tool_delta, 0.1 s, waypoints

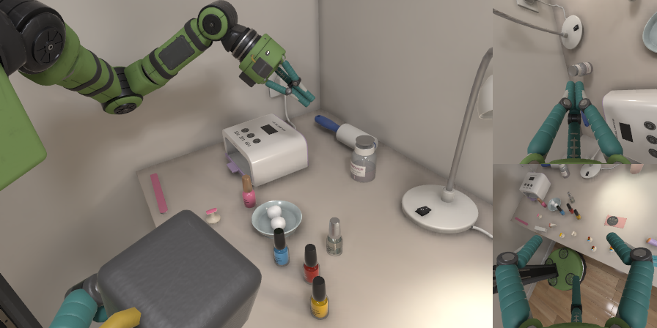R -49 197 87, 27 67 70, 95 -8 -29, 102. L 84 296 663, 68 70 -20, -68 51 -53, 2. Camera 517, -7 55 83, 99 13 0

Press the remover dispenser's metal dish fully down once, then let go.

R500500500 L492496531515492501498
